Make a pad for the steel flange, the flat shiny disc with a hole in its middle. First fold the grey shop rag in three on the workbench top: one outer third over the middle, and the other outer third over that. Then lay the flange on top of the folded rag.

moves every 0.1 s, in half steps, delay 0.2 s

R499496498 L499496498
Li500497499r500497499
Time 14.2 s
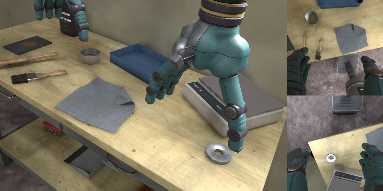C535 R542598374500600500433500574202t500381732i537616735m500616735r463616735e501454286 L442582469501600500567500426202t500620732i537383734m500383734r463383734e368436406

Li500483493r500483493
R498498497 L498498497i500472487r500472487
Li500463478r500463478
hold
Li500480484r500480484
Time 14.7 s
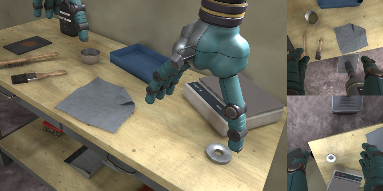C535 R542598374500600500433500574202t500381732i537616735m500616735r463616735e501454286 L442582468501600500567500426202t500620732i537362726m500383734r463362726e368436406

R499496498 L499496498
Li500494495r500494495
hold
Ri500504499r500504499
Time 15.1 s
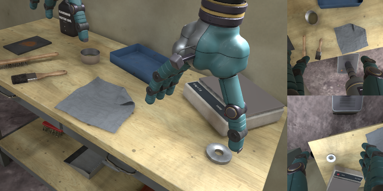C535 R542598374500600500433500574202t500381732i537616735m500616735r463616735e501454286 L442582469501600500567500426202t500620732i537337707m500383734r463337707e368436406

Ri500517493r500517493
Ri500528487r500528487
Ri500537478r500537478
Ri500527482r500527482
Ri500519485r500519485
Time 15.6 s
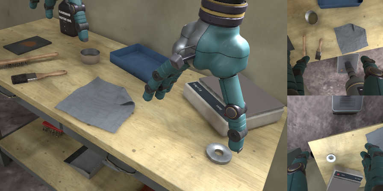C535 R542598374500600500433500574202t500381732i537632729m500616735r463632729e501454286 L442582469501600500567500426202t500619732i537336706m500383734r463336706e368436406

Ri500510491r500510491
Ri500506495r500506495
Rt500501500 Lm500501500
R495498503500496500500t500506500m500494500 L499500498500496500500t500494500m500506500
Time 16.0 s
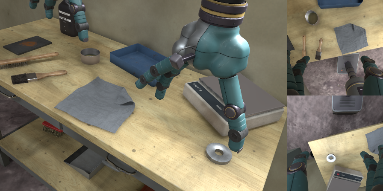C535 R542598374500600500433500574202t500380732i537661709m500616735r463661709e501454286 L442582469501600500567500426202t500619732i537336706m500383734r463336706e368436406

R490498510500490500500t500512500m500489500 L501502502500490500500t500488500m500512500
R482500520500480500500t500511500m500489500 L502508503500480500500t500489500m500512500
R476502529500472500500t500510499m500489499 L503510505500472500500t500491500m500511500
R470506538500466500500t500507499m500489499 L505514507502466499500t500493500m500511500
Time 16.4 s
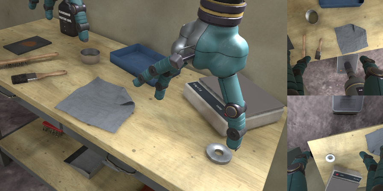C535 R542598375500600500430500571195t500386732i537664706m500610735r463664706e501455286 L442583469500600500570500429195t500613732i537336706m500390735r463336706e369437406

R466506546502464499500t500506500m500489500 L506516508502464499500t500494500m500511500
R460506555502464499500t500506500m500488500 L507520510500464500500t500494499m500511499
R457506557502464499500t500507500m500487500 L506522513501464502500t500493499m500511500
R457508560500464500500t500508500m500488500 L509524513503466500500t500492499m500512500
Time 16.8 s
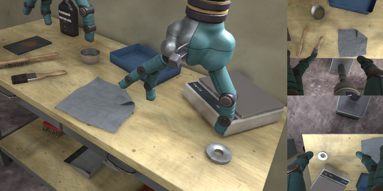C535 R536600384500600500415500552170t500397732i537664706m500595734r463664706e502458291 L443586471501600500585499448170t500603733i537336706m500405735r463336706e373438407

R455508558500464500500t500508500m500488500 L511528512502466499500t500491500m500513500
R455508558502464499500t500509500m500488500 L510530515502464499500t500491500m500512500
R455508558503466500500t500509500m500488500 L509534516503464500500t500491500m500512500
R455508558503466500500t500510500m500488500 L510534515503466500500t500491500m500512500
